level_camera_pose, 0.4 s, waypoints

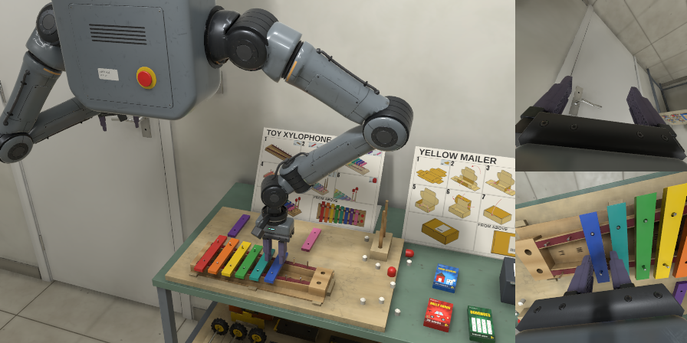R 26 860 1151, 0 100 0, -94 0 35, 31. L -475 632 1595, -12 88 46, -97 0 -24, 94. Base. Camera 944, -1 46 89, 100 3 0
R507715538500600500406500535031 L381658649488588546403500476094 B500500500

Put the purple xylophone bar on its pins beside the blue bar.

R492715573500600500407500536044
